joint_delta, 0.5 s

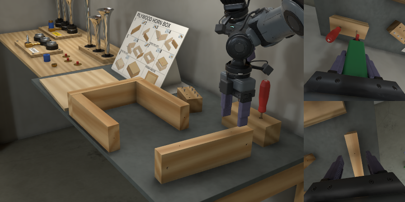R joints 7 49 -54 112 -65 -53 -43, 232 -231 136, 0 0 -100, -25 -97 0, 62. L joints 51 -4 -79 78 -80 -57 152, 409 -122 257, 30 -8 -95, 13 99 -4, 46. Torso joints 763. Base. Camera -596 -820 612, 61 69 -40, 75 -66 0

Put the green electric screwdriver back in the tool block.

R500501501501498501502500 L501481485452554484418490 B500500500
